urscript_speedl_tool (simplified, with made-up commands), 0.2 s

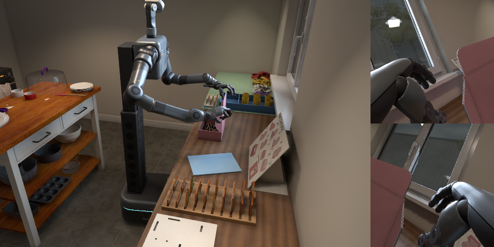R 245 689 1510, 60 68 42, 72 -69 9, 56, tips 17 10 124, 27 84 125, 6 83 125, -13 40 67. L 323 685 1852, 35 67 -65, -61 69 38, 58, tips 17 -10 124, 27 -84 125, 6 -84 125, -13 -40 67. Base. Camera 891, 1 44 90, 100 -2 0

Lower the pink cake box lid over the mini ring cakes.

right: speedl(in_tool([0.078, 0.025, 0.053, 0.45, 0.04, -0.39]), a=5)
right: rq_move(92)
right: set_thumb([0.000, -0.007, 0.000])
right: set_index([0.000, 0.014, -0.002])
right: set_middle([0.000, 0.010, 0.000])
right: set_ring([0.000, 0.000, 0.000])
left: speedl(in_tool([0.092, -0.027, 0.071, -0.43, 0.01, 0.41]), a=5)
left: rq_move(93)
left: set_thumb([0.001, 0.005, 0.000])
left: set_index([-0.001, -0.008, 0.000])
left: set_middle([0.000, -0.010, 0.000])
left: set_ring([0.000, 0.000, 0.000])
set_base([0.000, 0.000, 0.00])
